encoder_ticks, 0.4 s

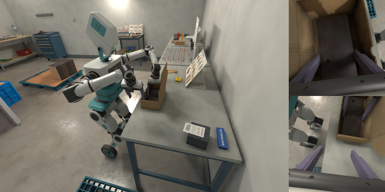R joints 121 58 -102 101 -53 87 -51, 426 -206 170, -4 38 -92, 100 10 0, 89. L joints 106 29 -110 96 -67 57 -26, 480 25 22, 3 -38 -93, -100 -8 0, 104. Torso joints 279. Base. Camera 783 -888 699, -33 76 -57, 93 36 -6
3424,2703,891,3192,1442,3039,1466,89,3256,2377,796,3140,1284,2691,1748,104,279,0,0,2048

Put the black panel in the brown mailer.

3424,2703,891,3192,1442,3039,1466,89,3256,2377,797,3140,1285,2692,1748,119,279,0,0,2048
